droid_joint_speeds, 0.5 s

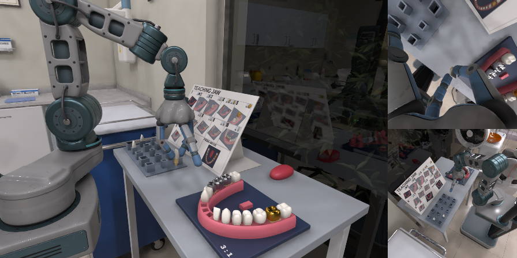R joints -53 75 -7 130 0 57 68, 405 39 116, 0 0 -100, 3 -100 0, 160, tips 0 -126 136, 15 0 159, 0 125 137, -13 0 159. Torso joints 590. Base. Camera 142 -542 383, 46 83 -30, 87 -49 0

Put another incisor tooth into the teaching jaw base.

[0.62, 0.18, 0.14, -0.16, -0.01, 0.02, -0.91, 0.00, 0.000, 0.000, 0.000, 0.000, 0.000, 0.000, 0.000, 0.000, 0.000, 0.000, 0.000, 0.000, 0.000, 0.000, 0.000, 0.000]
